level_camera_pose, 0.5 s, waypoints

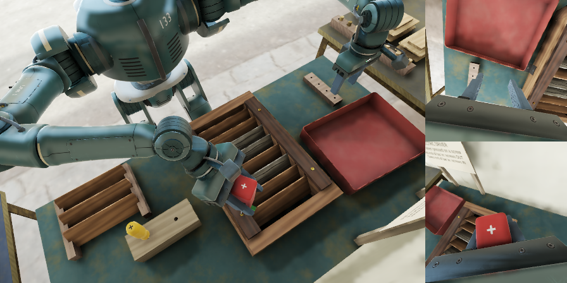R 38 497 144, 64 71 -30, -42 -1 -91, 42. L 327 555 482, 1 100 0, -86 1 -51, 56. Base. Camera 743, -7 87 49, 100 8 0
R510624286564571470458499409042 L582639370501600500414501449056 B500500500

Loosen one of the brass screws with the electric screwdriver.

R510627286563572471458500409032 L582639370500600500414500448056
